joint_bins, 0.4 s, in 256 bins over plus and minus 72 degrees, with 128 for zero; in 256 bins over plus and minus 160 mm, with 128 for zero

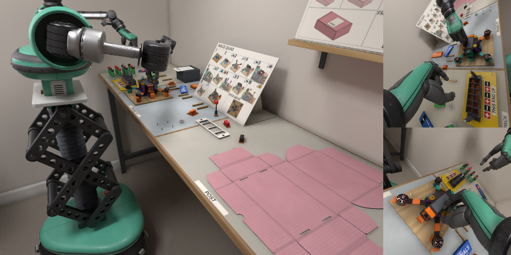R joints 81 21 -85 87 106 -64 -54, 420 77 92, 1 0 -100, -37 93 0, 14, tips 15 33 125, 24 62 126, 6 61 126, -10 40 66, -21 39 60. L joints 72 102 -67 118 117 -58 -41, 384 354 185, 0 0 -100, -64 77 -1, 21, tips 15 -22 125, 15 -72 125, 6 -44 75, -10 -40 66, -21 -39 60. Torso joints 293. Base. Camera 2 -1163 494, 40 79 -47, 89 -46 -1

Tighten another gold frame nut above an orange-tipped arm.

128 130 127 131 125 132 135 0 129 133 126 127 125 127 128 125 127 128 128 127 128 128 127 128 128 128 128 128 128 128 55 128 128 128 128 128 128 128 128 128 128 128 128 128 128 128 128 128 128 128
